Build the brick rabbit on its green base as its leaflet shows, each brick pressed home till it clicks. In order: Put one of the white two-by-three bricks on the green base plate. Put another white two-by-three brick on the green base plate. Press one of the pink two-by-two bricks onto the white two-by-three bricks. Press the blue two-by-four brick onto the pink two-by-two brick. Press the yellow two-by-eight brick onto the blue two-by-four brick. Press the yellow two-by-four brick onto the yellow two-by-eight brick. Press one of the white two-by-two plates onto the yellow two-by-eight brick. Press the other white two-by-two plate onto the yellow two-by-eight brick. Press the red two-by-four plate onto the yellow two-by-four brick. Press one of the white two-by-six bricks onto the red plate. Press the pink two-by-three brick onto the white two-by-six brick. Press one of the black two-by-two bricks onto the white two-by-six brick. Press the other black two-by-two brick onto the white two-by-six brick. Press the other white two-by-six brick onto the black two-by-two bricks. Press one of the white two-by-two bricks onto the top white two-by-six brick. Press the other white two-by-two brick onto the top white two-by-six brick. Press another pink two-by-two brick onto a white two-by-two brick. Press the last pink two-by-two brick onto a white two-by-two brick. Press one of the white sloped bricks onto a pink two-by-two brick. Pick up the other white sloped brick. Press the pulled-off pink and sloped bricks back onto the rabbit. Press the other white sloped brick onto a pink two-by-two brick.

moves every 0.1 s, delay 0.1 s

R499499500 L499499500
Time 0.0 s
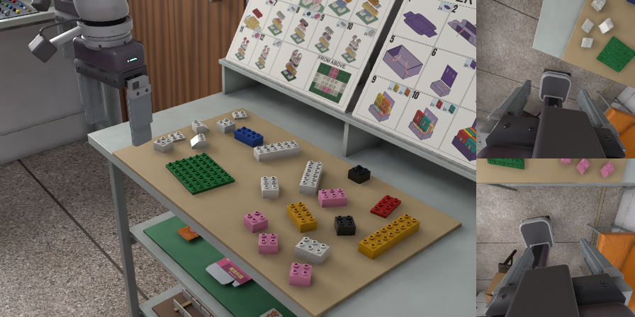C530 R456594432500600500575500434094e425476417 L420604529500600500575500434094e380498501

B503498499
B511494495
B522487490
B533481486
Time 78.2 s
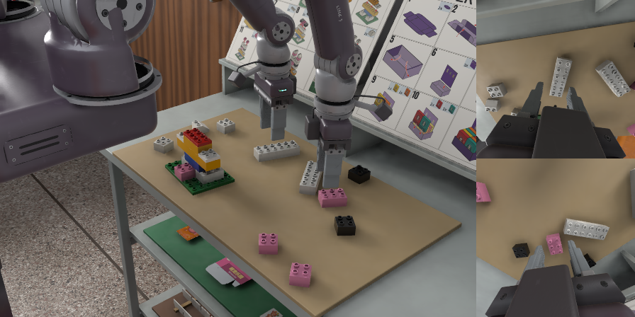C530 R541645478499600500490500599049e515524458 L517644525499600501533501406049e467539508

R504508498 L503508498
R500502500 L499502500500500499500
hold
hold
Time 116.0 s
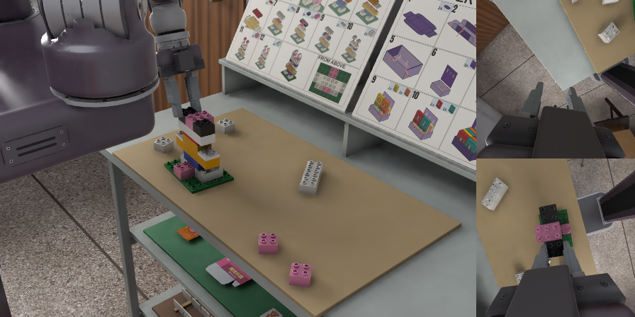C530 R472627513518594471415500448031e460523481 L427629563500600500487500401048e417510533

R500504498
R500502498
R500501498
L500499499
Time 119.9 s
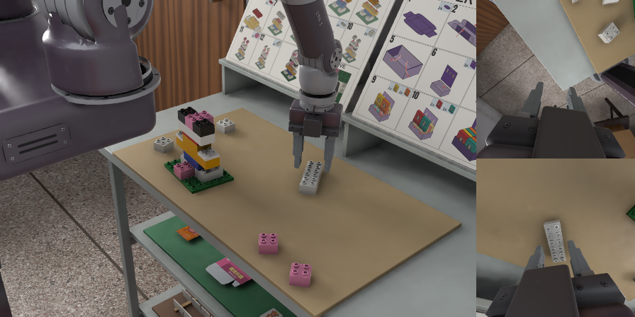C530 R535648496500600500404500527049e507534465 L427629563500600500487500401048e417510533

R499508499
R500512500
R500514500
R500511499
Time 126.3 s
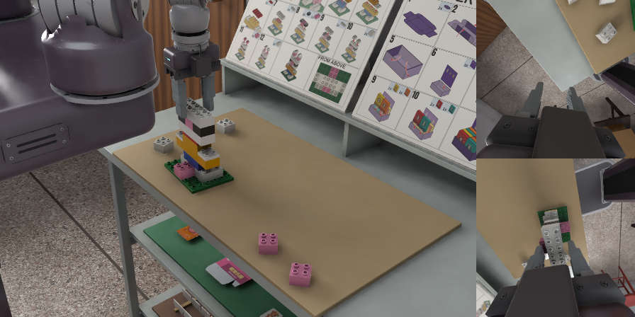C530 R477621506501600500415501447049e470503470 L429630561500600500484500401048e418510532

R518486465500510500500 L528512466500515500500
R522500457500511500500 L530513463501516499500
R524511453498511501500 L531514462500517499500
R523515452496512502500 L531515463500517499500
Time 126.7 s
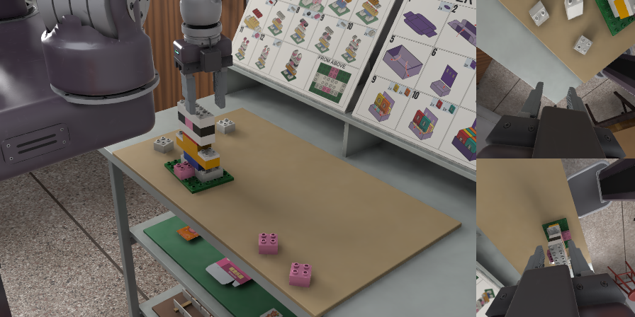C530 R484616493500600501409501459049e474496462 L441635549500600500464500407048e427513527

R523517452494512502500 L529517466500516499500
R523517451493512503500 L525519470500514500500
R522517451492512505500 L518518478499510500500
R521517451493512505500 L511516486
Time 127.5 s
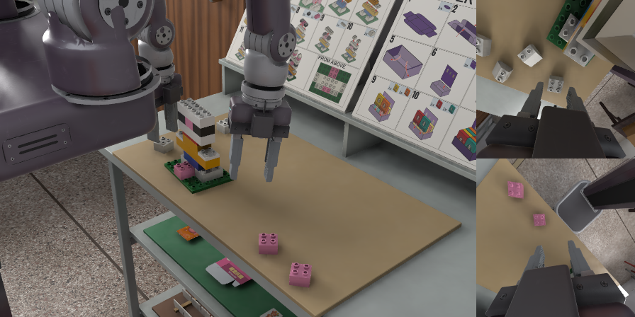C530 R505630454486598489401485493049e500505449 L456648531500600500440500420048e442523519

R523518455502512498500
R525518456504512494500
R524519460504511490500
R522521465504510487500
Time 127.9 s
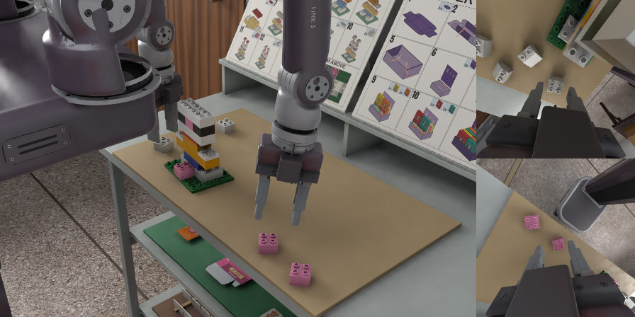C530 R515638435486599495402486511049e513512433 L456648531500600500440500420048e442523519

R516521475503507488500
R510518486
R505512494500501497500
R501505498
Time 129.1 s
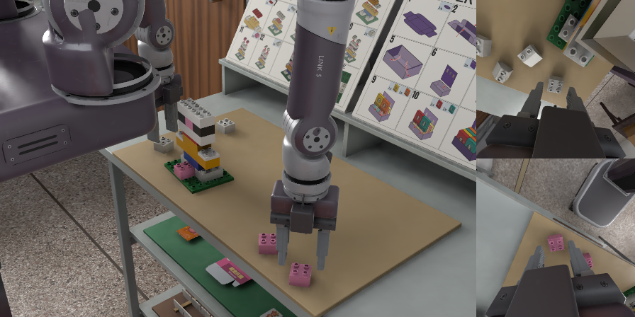C530 R523648423500600500402500521049e518521422 L456648531500600500440500420048e442523519

hold
hold
L499503500
L499508500
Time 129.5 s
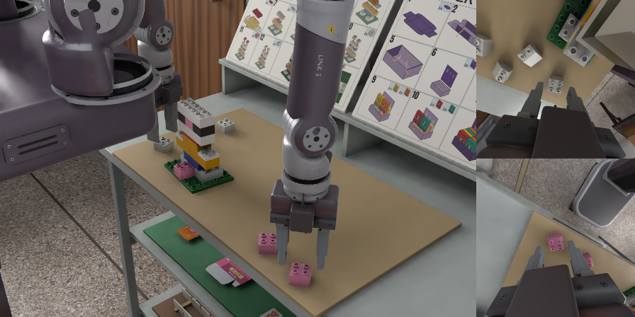C530 R523648423500600500402500521049e518521422 L456648532500600500440500420048e441523520

L500513500
L500514500
L499511500
L499506500
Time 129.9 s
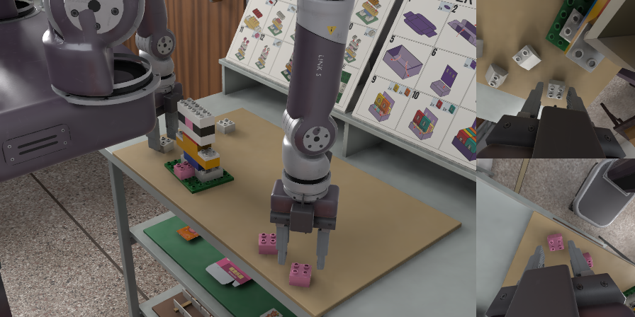C530 R523648423500600500402500521049e518521422 L456654532500600500440500420048e443528520

R499499499 L499502500
hold
hold
hold
L499500500500500500460
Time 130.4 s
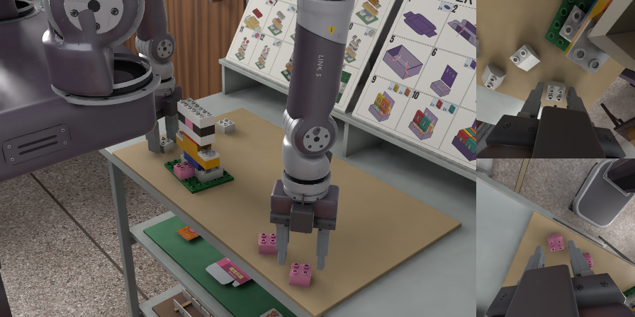C530 R523648423500600500402500521049e518521422 L456655532500600500440500420048e443530521

L499500500500500500460
L499499500500500500460
L499499500500500499490
L499495500500499499490
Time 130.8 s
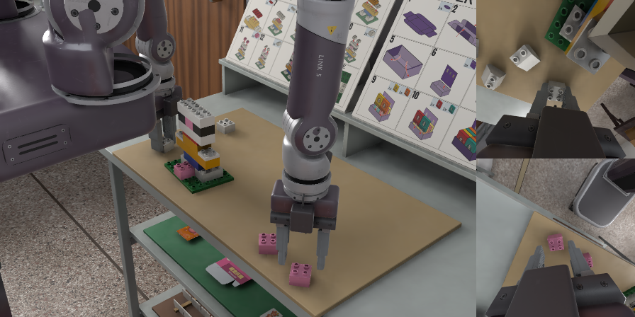C530 R523648423500600500402500521049e518521422 L456655532500600500440500420030e443530521

L500487500500498500490
L500478499500493500500
L499470499500485500500
L499464499500477500500
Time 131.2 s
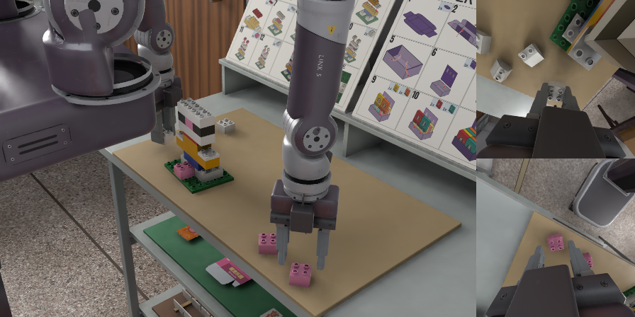C530 R523648423500600500402500521049e518521422 L456648532501600500447501415030e442525520

L500459499500473501500
L501458498500472501500
L504458495499472500500
L508461489499471500500e489471482
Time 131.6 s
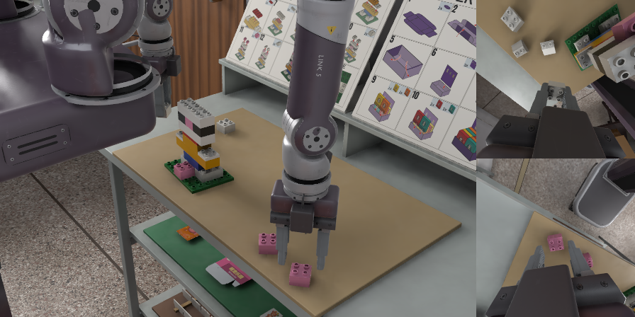C530 R523648423500600500402500521049e518521422 L457631531500600501483501401030e438510516

L512464483499471500500
L517469478499471500500
L522475474499471500500
L523483472499473500500
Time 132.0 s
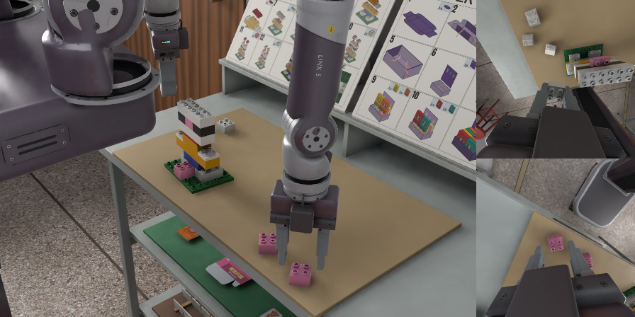C530 R523648423500600500402500521049e518521422 L463617524500600501525501403030e435499507

L521490472499476500500
L517497478499483500500
L511505485499492500500
L506507491
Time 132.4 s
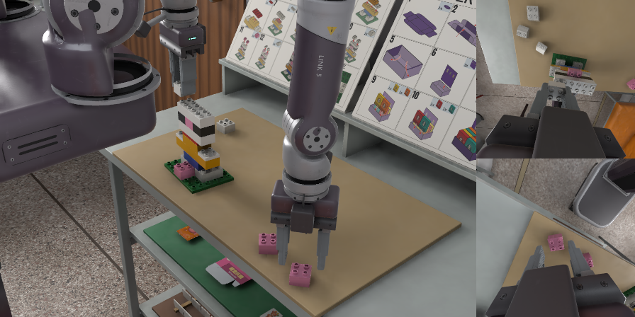C530 R523648423500600500402500521049e518521422 L472614514499600501552501415030e438496501

L502504496
hold
hold
hold
hold
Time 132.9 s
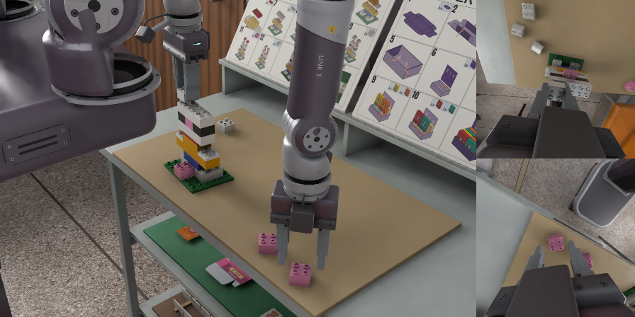C530 R523648423500600500402500521049e518521422 L473616512500600500553501415030e440498500

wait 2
L497502500
L497505500
hold
L499501499
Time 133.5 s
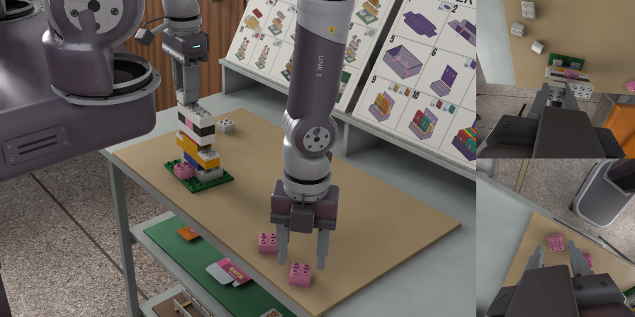C530 R523648423500600500402500521049e518521422 L472617512500600500553501415030e440499500

L500500500
L500500501
L499500501
L497500501
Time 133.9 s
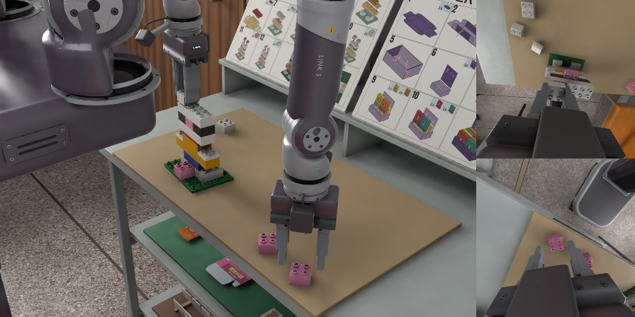C530 R523648423500600500402500521049e518521422 L473617512500600500553501415030e441499500

L497503500
L498506500
L498507500
L498507500
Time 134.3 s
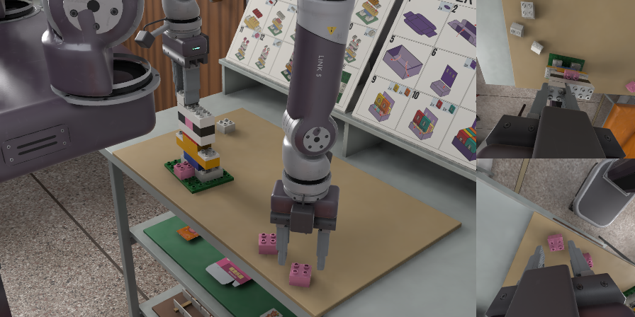C530 R523648423500600500402500521049e518521422 L473618512500600500553500415030e441499501

L498503500
L498501500
hold
hold
hold
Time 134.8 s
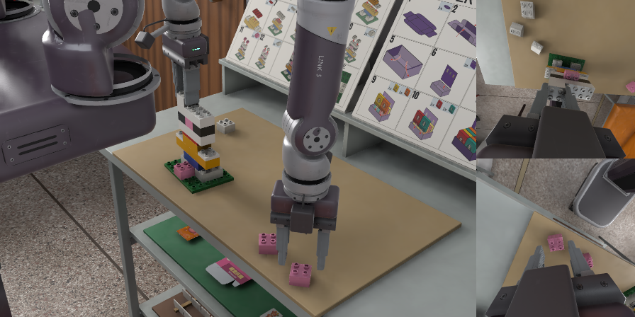C530 R523648423500600500402500521049e518521422 L473618512500600500553500415030e441500500

L498501500500500500518
hold
hold
hold
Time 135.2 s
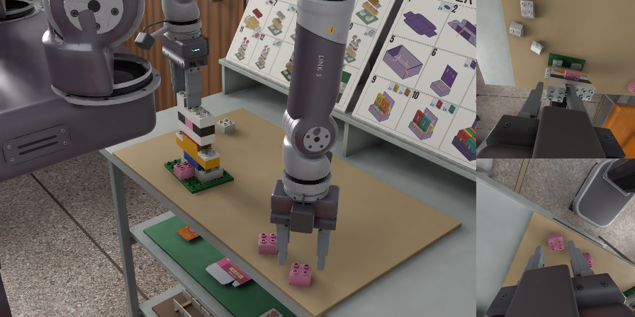C530 R523648423500600500402500521049e518521422 L472619512500600500553500415048e441500501

L499494500
L500486502
L503481510500499500500
L508482522500498500500
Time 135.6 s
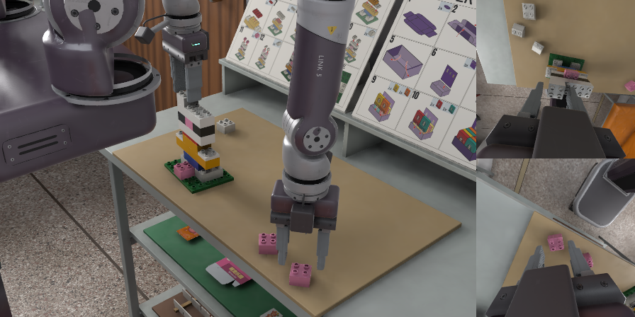C530 R523648423500600500402500521049e518521422 L473615513500600500553500415048e440498500

L514491533500497500500
L517506541500497500500
L518518544500497500500
L518523544500497500500
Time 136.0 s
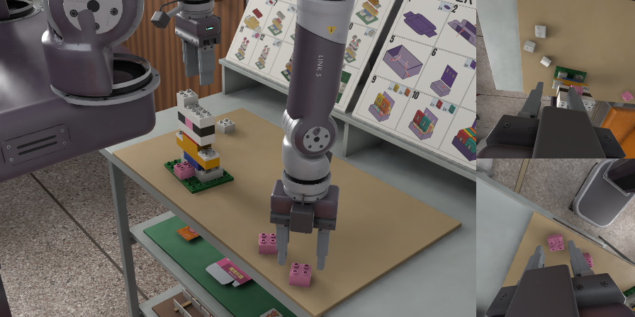C530 R523648423500600500402500521049e518521422 L479614528500600500556500417048e442499507

L518524543501497499500
L517527541501497499500
L514532536501497499500
L512538531501497499500
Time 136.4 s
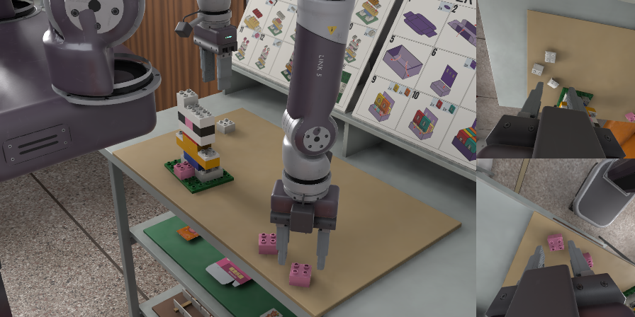C530 R523648423500600500402500521049e518521422 L486625546500600499560499420048e449512519

L509542523501497499500
L505541514
L502535506501499499500
L500526501
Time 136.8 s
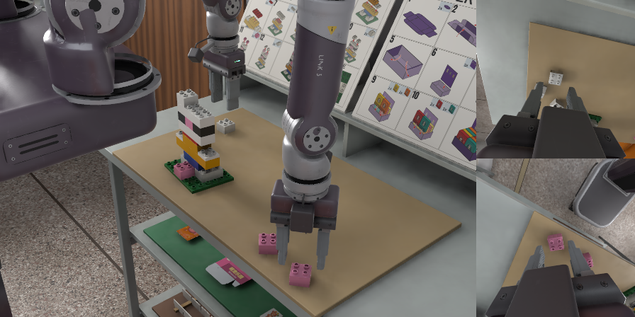C530 R523648423500600500402500521049e518521422 L490642554500600499562499422048e453530527

L499516500
L500506500501500500500
hold
hold
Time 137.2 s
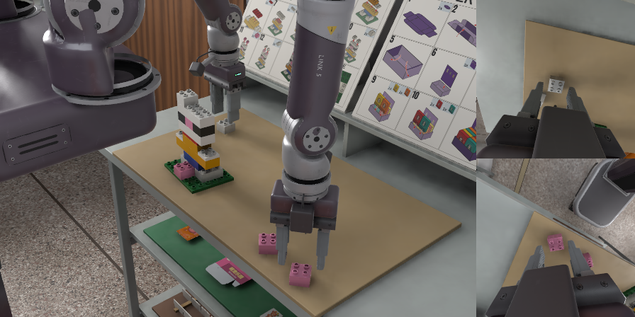C530 R523648423500600500402500521049e518521422 L490647555500600500563500422048e455537527

hold
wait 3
L499504499
L498509499
L498513499
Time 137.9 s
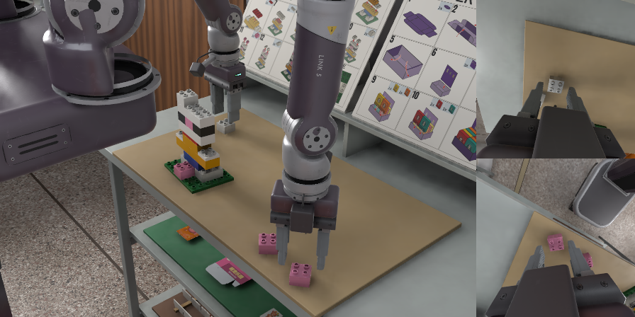C530 R523648423500600500402500521049e518521422 L490648555500600500563500422048e455538527

L499513500
L499511500
L499507500
hold
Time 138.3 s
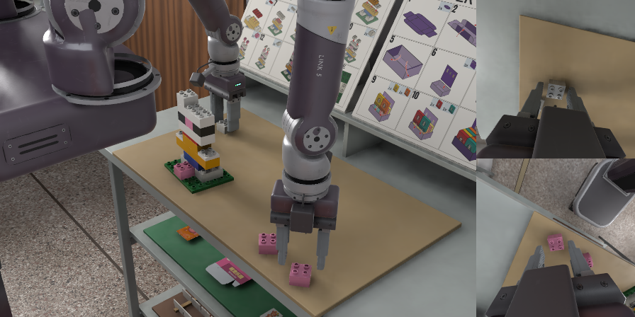C530 R523648423500600500402500521049e518521422 L490654554499600500563500422048e455543528

hold
hold
L499499500500500499460
L499499500500500499460
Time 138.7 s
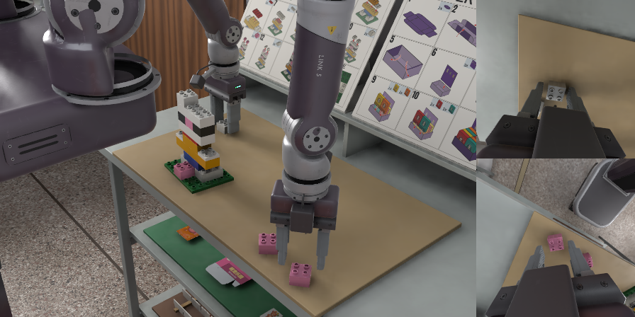C530 R523648423500600500402500521049e518521422 L490655554500600500563500422048e455543528

L499499500500500500463
hold
L500494499
L499485499
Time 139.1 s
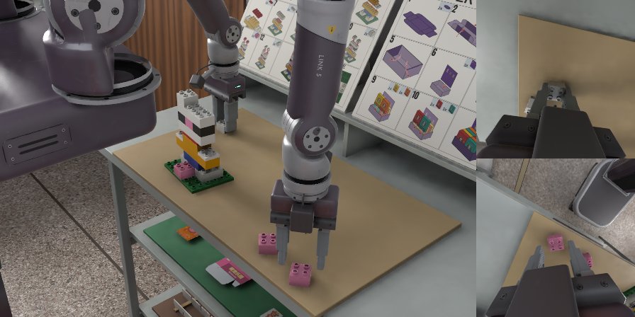C530 R523648423500600500402500521049e518521422 L490654555500600500563500422030e455543528

L499473499e496479496
L499461498500501500500
L498453492500502500500
L496450482500503501500
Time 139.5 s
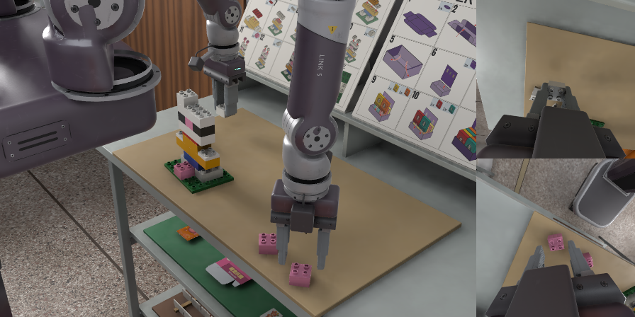C530 R523648423500600500402500521049e518521422 L490642554501600501562500422030e454534526

L494452472499503501500
L492459462499502501500
L491467455499502501500
L490472451499503501500
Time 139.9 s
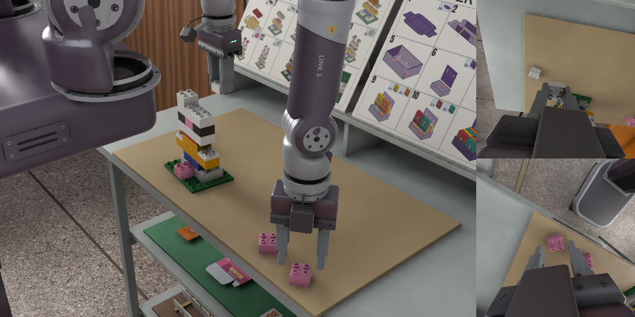C530 R523648423500600500402500521049e518521422 L488623541501600501559501419030e450515518

L489474449499503500500
L489475449499503500500
L489476448
L490478447499502501500e484482470
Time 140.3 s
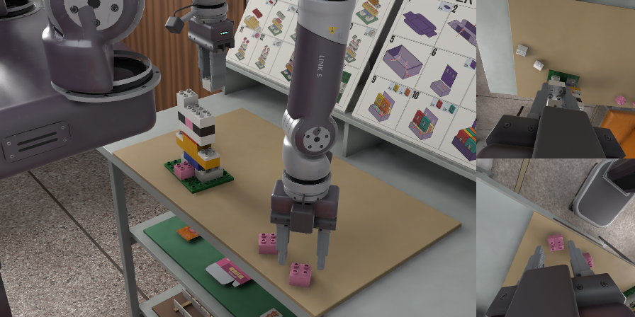C530 R523648423500600500402500521049e518521422 L484612520501600501556501417030e445501505

L490488451499503501500e487490474
L491505460e497500481
L494516472498502500500e507507489
L496520485
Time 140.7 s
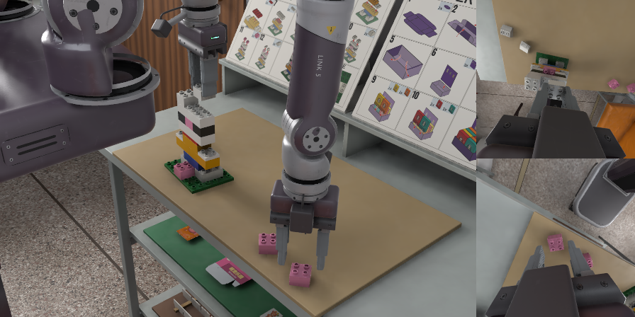C530 R523648423500600500402500521049e518521422 L481610501500600501554501416030e441496494

L498515495
L498508499500500500500
hold
L498499500
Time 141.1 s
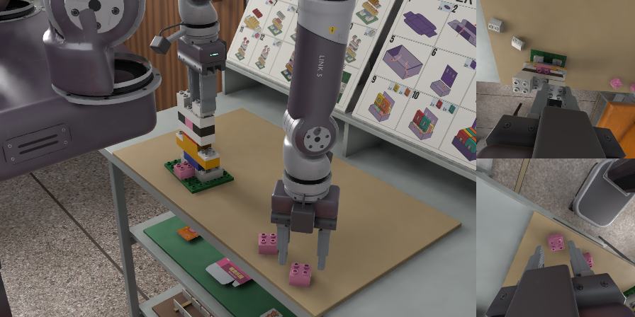C530 R523648423500600500402500521049e518521422 L481616499500600500553500415030e444500492

hold
hold
hold
hold
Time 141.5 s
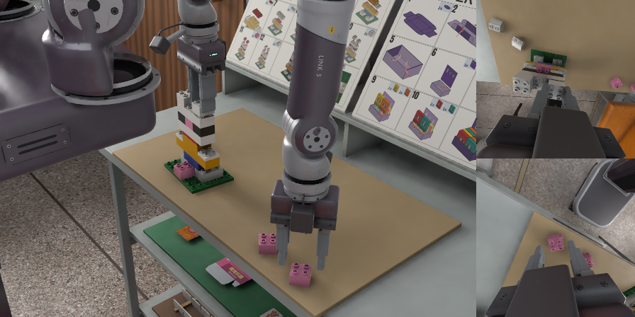C530 R523648423500600500402500521049e518521422 L481616499500600500553500415030e444500492

hold
L498500500500500499500
L498501499501500498500
L499501499
hold
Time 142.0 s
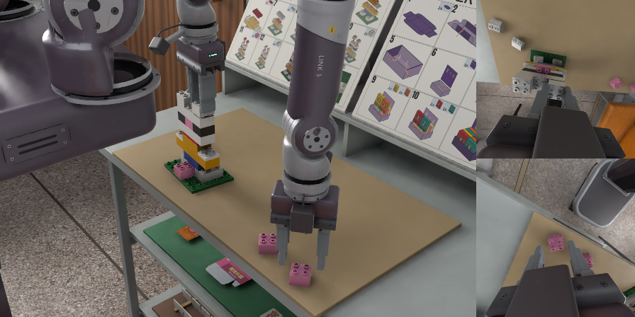C530 R523648423500600500402500521049e518521422 L481616499501600501553500415030e444500492

L500500501
L500500502
L498500501
R499500500 L497501500
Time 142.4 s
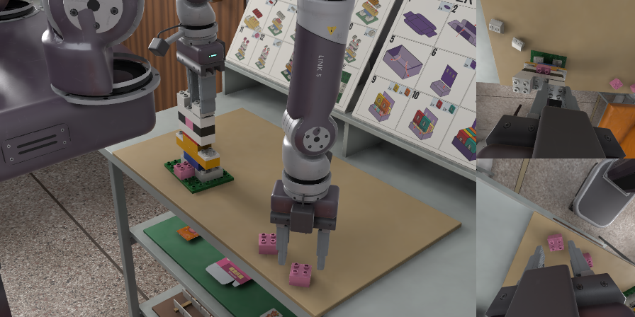C530 R523648423500600500402500521049e518521422 L481616499501600501553500415030e444500492

R499503501 L497503500
R499508501 L498506500
R499512500e508513501 L498508500
R500514500e510514501 L498507500
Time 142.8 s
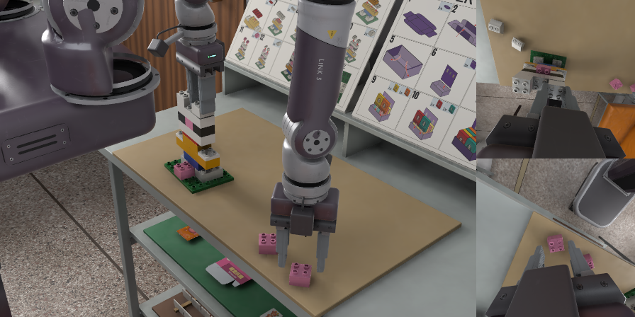C530 R523650423500600500402500521049e518523422 L481617499502600501553500415030e444500492

R499511500 L499504500
R499506501 L499502501
R500502501 L499501501
hold
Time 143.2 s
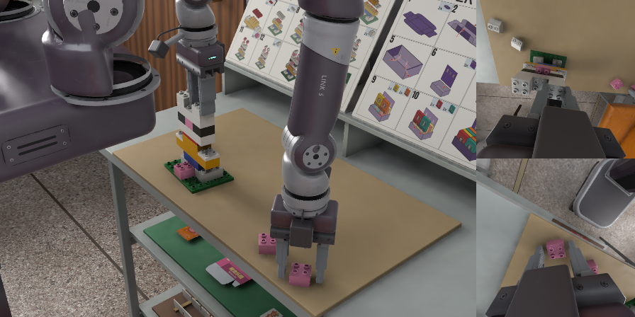C530 R523655423500600500402500521049e521527423 L481617499501600501553500415030e444501492

hold
hold
R498499500500500500460 L499501500500500500518
R499499500500500500460
R499499500500500500460
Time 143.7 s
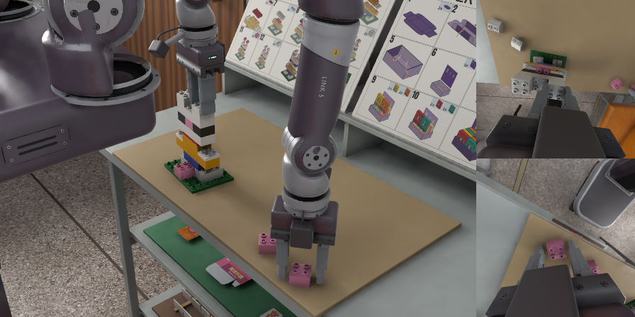C530 R523655423500600500402500521047e521528423 L481617499501600501553500415030e444501492

R499499500500500500490
R497495502500499500490 L498494500
R495487507500499500490 L498485501
R491480515500496500500 L495475506500498500500
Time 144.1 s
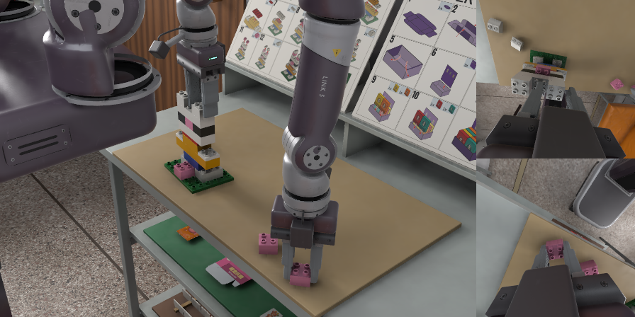C530 R523655424500600500402500520031e521527423 L481617499501600501553500415048e444500492

R485475526500492500500 L491466514500495500500
R480473535500489500500 L485471526500493500500
R477473541500488500500 L477487539500492500500
R476474543501487500500 L473503546500492501500
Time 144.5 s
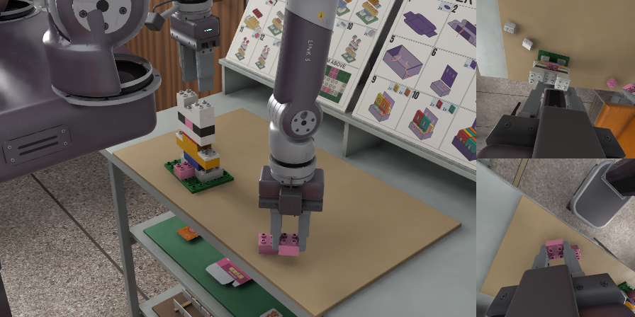C530 R518645434500600500401500510031e515517433 L478605504502600501558500418048e436492494

R476474544501486501500 L473512548500491501500
R475474544500486501500 L473517548500491501500
R476474543500487501500 L472519547501492500500
R476474542500487500500 L472520547501492500500
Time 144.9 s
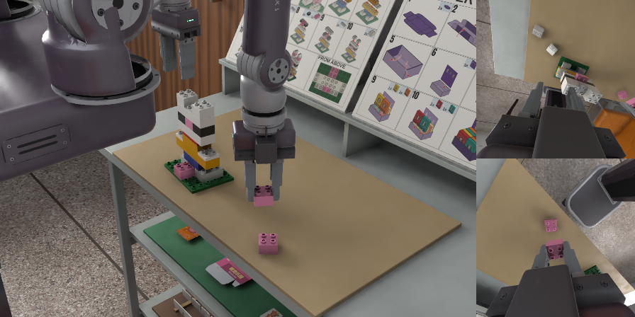C530 R507634453500600500400500491031e501507448 L467609524501600499567499426048e433494505

R476473543500486500500 L473522546501491501500
R476474544500486500500e480488511 L476524541501492501500e495522528
R476474545500487501500 L481526532501493501500
R475474545500487501500 L487525521501495500500
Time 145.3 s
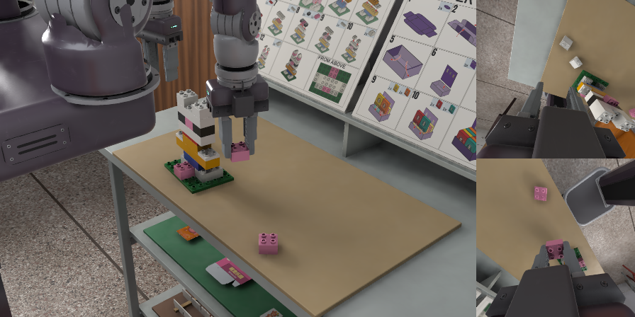C530 R497623471500600500404500471031e487498456 L456618543501600499576499435048e431501518

R476473545500487500500 L493521511501496500500
R477476542501487500500 L497513504
R479481538501488501500 L499505500
R484490531500492501500
